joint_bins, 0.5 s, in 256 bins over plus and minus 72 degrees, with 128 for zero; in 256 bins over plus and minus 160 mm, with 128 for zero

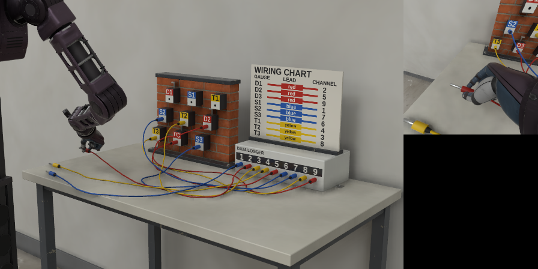R joints 13 34 -61 96 -17 -42 115, 431 -58 65, 22 53 -82, 92 -38 0, 3, tips 13 28 104, 13 51 105, 6 37 56, -8 35 49, -18 33 45. Torso joints 869. Base. Camera -1294 -1157 561, 91 35 -22, 36 -93 0

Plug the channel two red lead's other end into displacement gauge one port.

122 132 146 150 149 107 146 0 129 131 127 128 126 127 128 128 127 128 129 126 127 130 127 128 128 128 128
